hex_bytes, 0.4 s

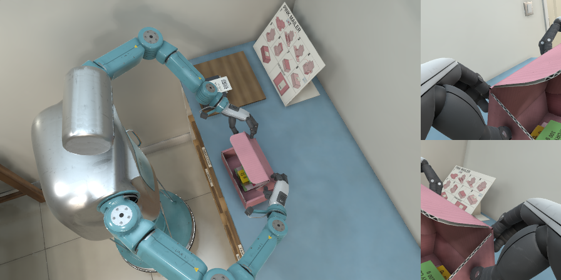R 169 1183 403, -19 79 58, 61 -37 70, 33, tips 14 22 124, 21 71 125, 4 71 125. L 88 1183 598, 27 79 -55, -93 36 6, 33, tips 15 -23 124, 21 -71 126, 4 -71 125. Base. Camera 1354, -4 90 44, 100 4 0

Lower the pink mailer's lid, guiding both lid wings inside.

85963A8DB5706705AFA9180080080080080080080080080084D9C08C6AA4663A44A95800800800800800800800800800800800800
